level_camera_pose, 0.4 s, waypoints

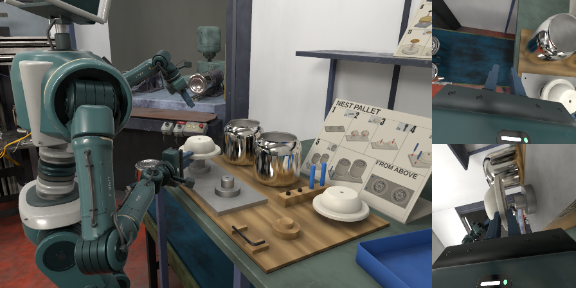R -87 395 1065, 46 -2 89, 0 100 2, 14. L -104 278 1378, 49 85 19, 37 -1 -93, 24. Base. Camera 497, 0 31 95, 100 0 0
R478599516546498589500600502014 L474570595549585519537499407024 B500500500

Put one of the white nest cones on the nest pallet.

R477599517546496589502600504000 L474570594
